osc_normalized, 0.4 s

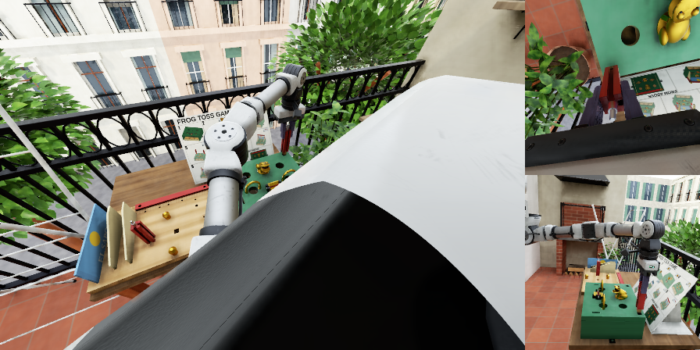R 611 -566 217, 0 1 -100, 37 93 1, 26. Base. Camera 228 -55 639, 49 -47 -73, -69 -72 0

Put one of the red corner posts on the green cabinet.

[0.021, -0.020, -0.078, 0.000, 0.000, 0.000, 0.99, 0.000, 0.000, 0.000]
